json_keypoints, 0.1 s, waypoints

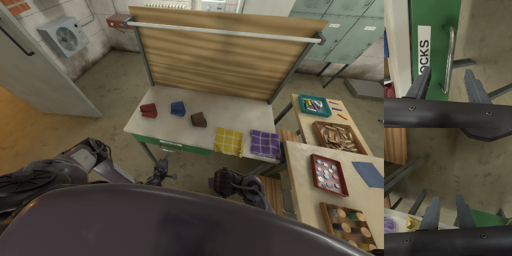R 270 -95 900, 22 -13 -97, -25 95 -18, 24. L 380 223 744, 85 0 -53, -53 0 -85, 51. Base. Head 12 56. Camera 122 16 1535, 55 11 -83, 20 -98 0
{"right": {"points": [243.5, -79.4, 1016.2, 276.0, -115.5, 904.2, 265.0, -73.6, 896.2]}, "left": {"points": [278.7, 223.0, 807.7, 361.7, 222.7, 714.1, 399.2, 222.9, 774.1]}, "base": [0.0, 0.0, 0.000], "head": [0.201, 0.978]}

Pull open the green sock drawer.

{"right": {"points": [243.2, -79.2, 1015.8, 276.4, -115.4, 904.1, 265.5, -73.4, 895.9]}, "left": {"points": [281.5, 226.6, 786.7, 370.7, 226.4, 698.9, 404.0, 226.4, 761.4]}, "base": [0.5, -0.4, 0.000], "head": [0.199, 0.969]}
